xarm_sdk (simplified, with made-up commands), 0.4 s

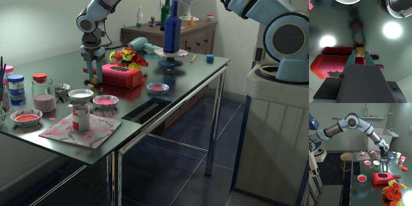R 63 -806 33, -30 -14 -94, 11 -99 11, 28. Camera 980 -92 399, -83 -41 -37, -46 89 5
arm.set_servo_cartesian([62.8, -805.7, 33.4, 173.3, 18.1, 4.5])
arm.set_gripper_position(297)

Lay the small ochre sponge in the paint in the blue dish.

arm.set_servo_cartesian([70.8, -775.0, 87.6, 174.2, 18.5, 11.6])
arm.set_gripper_position(294)
